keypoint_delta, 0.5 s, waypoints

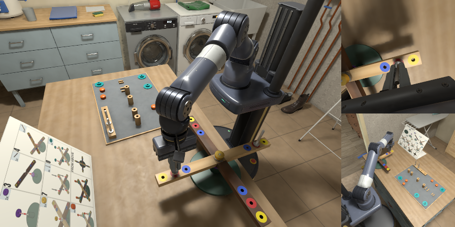R 24 503 316, 5 99 -11, -92 0 -39, 8. Base. Camera 636, 1 67 74, 100 -2 0

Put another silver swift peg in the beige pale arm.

R500510500492499497506499503 B500500500
